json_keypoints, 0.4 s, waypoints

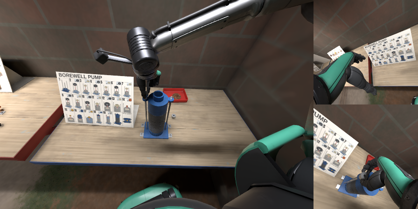R 449 -106 1033, -1 2 -100, 91 -41 -2, 18, tips 15 29 124, 25 63 125, 5 63 125, -10 42 56, -22 42 51. L 425 247 1210, 0 0 -100, -100 0 0, 96, tips 15 12 123, 21 -106 124, 4 -106 125, -13 -107 122, -28 -104 102. Base. Head -20 40. Camera 128 -29 1308, 64 -26 -72, -34 -94 4
{"right": {"points": [449.9, -108.9, 1153.4, 431.5, -98.5, 1033.7, 466.4, -114.4, 1033.1], "thumb": [15.3, 29.4, 124.0], "index": [24.7, 62.7, 124.9], "middle": [5.1, 62.8, 124.6], "ring": [-9.8, 42.5, 56.0], "little": [-22.1, 42.1, 51.0]}, "left": {"points": [424.9, 246.3, 1330.4, 367.4, 246.6, 1210.1, 483.4, 246.7, 1210.6], "thumb": [15.1, 12.0, 123.1], "index": [21.1, -105.7, 124.2], "middle": [4.0, -106.2, 125.3], "ring": [-12.5, -106.9, 121.5], "little": [-28.1, -104.4, 102.2]}, "base": [0.0, 0.0, 0.000], "head": [-0.349, 0.699]}

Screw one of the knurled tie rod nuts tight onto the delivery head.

{"right": {"points": [450.3, -107.7, 1151.9, 447.2, -96.5, 1031.9, 452.2, -119.3, 1032.0], "thumb": [20.4, 56.1, 113.8], "index": [21.9, 49.0, 120.2], "middle": [5.2, 51.2, 119.8], "ring": [-9.9, 41.8, 56.2], "little": [-21.5, 41.2, 51.8]}, "left": {"points": [425.1, 246.8, 1330.5, 367.1, 246.8, 1210.5, 483.1, 246.8, 1210.5]}, "base": [-0.5, -0.1, 0.000], "head": [-0.345, 0.696]}
